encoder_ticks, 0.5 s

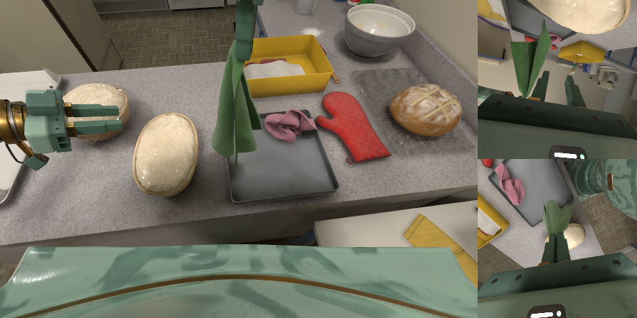R joints 107 13 -72 95 158 -135 59, 381 -7 381, -3 5 -100, -98 21 4, 3. L joints -8 50 19 128 124 -75 -21, 376 250 241, 42 -81 -40, 89 46 0, 31. Torso joints 429. Base. Head 0 60. Camera 105 0 549, 50 0 -87, 0 -100 0
3261,2195,1224,3125,3844,511,2725,3,1952,2622,2262,3508,3456,1193,1805,31,429,0,0,2048,2049,2732

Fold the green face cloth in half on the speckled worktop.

3296,2178,1191,3122,3831,501,2501,0,1952,2623,2263,3509,3456,1193,1805,31,429,0,0,2048,2049,2732
